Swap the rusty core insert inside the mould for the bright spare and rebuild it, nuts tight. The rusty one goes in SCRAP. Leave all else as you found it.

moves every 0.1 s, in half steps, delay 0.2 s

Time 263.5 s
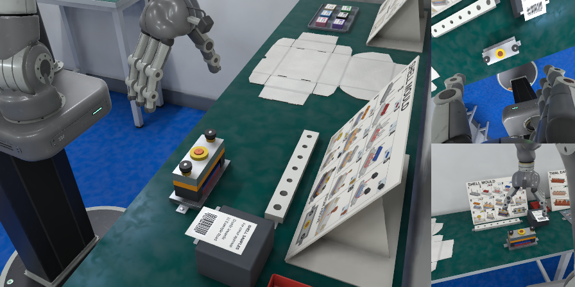C538 R478599430500600500425500434152t500407675i530591678m500591678r470590678e398511484

hold
hold
hold
hold
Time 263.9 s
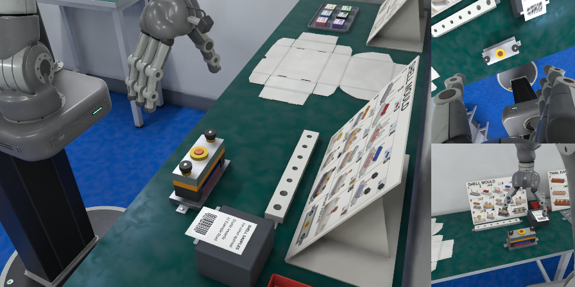C538 R478599430500600500425500434152t500407675i530591678m500591678r470590678e398511484

hold
hold
hold
hold
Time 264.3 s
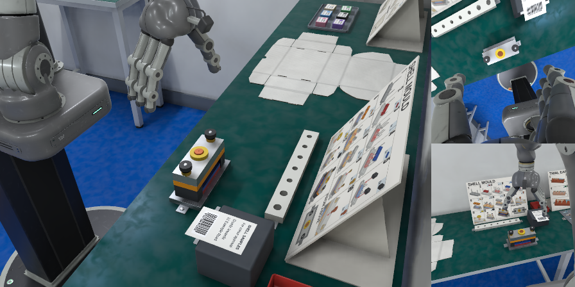C538 R478599430500600500425500434152t500407675i530591678m500591678r470590678e398511484

done
